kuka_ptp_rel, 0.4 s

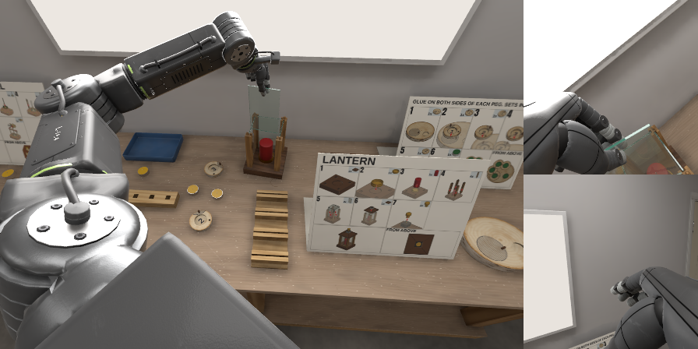R joints 113 59 -56 98 -91 71 -113, 509 -215 745, 37 69 -62, 92 -19 33, 81, tips 13 -10 103, 18 89 104, 3 89 105, -11 90 102, -24 88 86. L joints 62 71 -54 98 56 -69 57, 577 412 341, 12 -13 -98, -89 -46 -4, 0, tips 13 -32 104, 21 -42 106, 5 -44 105, -9 -35 48, -18 -35 44. Torso joints 942. Base. Head 39 51. Camera 113 48 706, 49 39 -78, 62 -78 0

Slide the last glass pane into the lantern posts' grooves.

L: PTP_REL {A1 0.00, A2 -0.01, A3 0.00, A4 0.14, A5 -0.05, A6 -0.09, A7 0.13}
